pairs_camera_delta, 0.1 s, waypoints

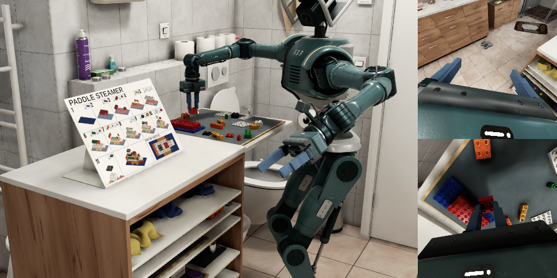R -73 -149 2271, 1 95 30, 86 -16 48, 25. L 148 69 1138, -79 57 -22, -29 -3 96, 110. Base. Camera 1506, 0 -95 -30

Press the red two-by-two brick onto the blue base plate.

R: position x=-79 y=+11 z=-14 rotation rx=-0.1 ry=-19.2 rz=-5.6 grip=-25 | L: position x=+0 y=+1 z=+0 rotation rx=+0.0 ry=-0.1 rz=+0.2 | base forward=+0 left=+0 turn_left=+0.0
